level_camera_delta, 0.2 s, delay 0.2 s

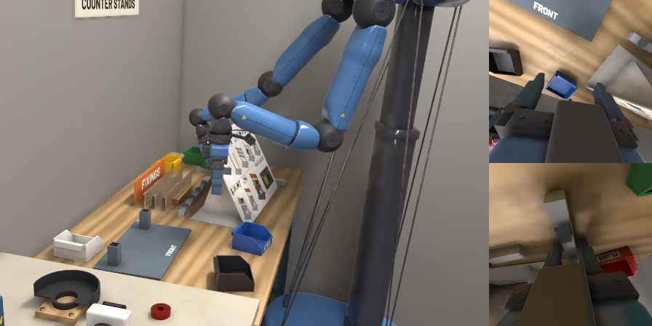R -54 675 1997, 40 91 -11, 25 0 97, 38. L -39 515 1400, 0 100 0, -6 0 100, 94. Base. Camera 695, 2 30 95, 100 -8 0

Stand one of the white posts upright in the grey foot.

R500500500500500500462 L500500500 B500500500
